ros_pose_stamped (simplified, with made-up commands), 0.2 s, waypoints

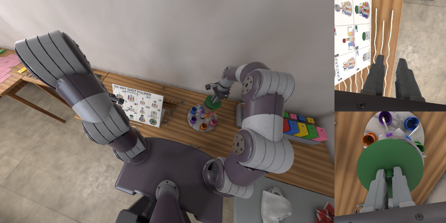R 502 -157 312, -1 0 -100, 87 50 -1, 14. L 233 416 327, 0 0 -100, -100 8 0, 22. Base. Camera 6 20 918, 47 14 -87, 29 -96 0
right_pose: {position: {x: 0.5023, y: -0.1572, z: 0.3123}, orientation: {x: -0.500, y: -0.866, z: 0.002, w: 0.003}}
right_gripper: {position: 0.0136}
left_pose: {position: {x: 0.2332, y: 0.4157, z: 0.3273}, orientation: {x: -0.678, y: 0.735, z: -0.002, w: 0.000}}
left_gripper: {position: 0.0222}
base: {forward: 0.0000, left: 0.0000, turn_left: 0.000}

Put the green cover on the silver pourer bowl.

right_pose: {position: {x: 0.5148, y: -0.1553, z: 0.2985}, orientation: {x: -0.500, y: -0.866, z: 0.000, w: -0.001}}
right_gripper: {position: 0.0003}
left_pose: {position: {x: 0.2324, y: 0.4157, z: 0.3274}, orientation: {x: -0.678, y: 0.736, z: -0.002, w: 0.000}}
base: {forward: 0.0002, left: 0.0002, turn_left: 0.000}
